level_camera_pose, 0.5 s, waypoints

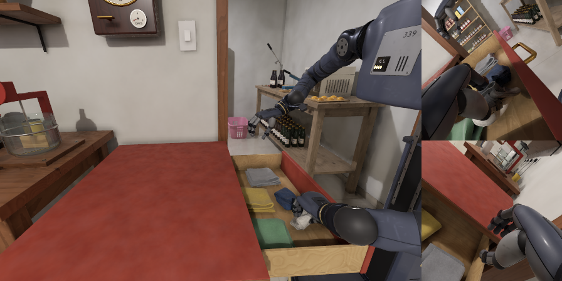R 203 278 804, -34 94 -5, -93 -34 -15, 39, tips 15 20 124, 21 74 125, 4 74 125, -13 75 122, -27 77 109. L 293 435 477, -1 91 40, 2 40 -91, 5, tips 19 -35 125, 20 -56 127, 4 -55 126, -12 -48 121, -28 -50 110. Base. Camera 1161, -1 35 94, 100 3 0
R551569451466594495407466485039t500500500i500500500m500500500r500500500l500500500 L573609369499591540502540409005t500500500i500500500m500500500r500500500l500500500 B500500500

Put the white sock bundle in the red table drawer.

R551569451466594495407466485040t500499500 L573613365500596529502529404000t498476491i500516494m500506498r501501500l500499500
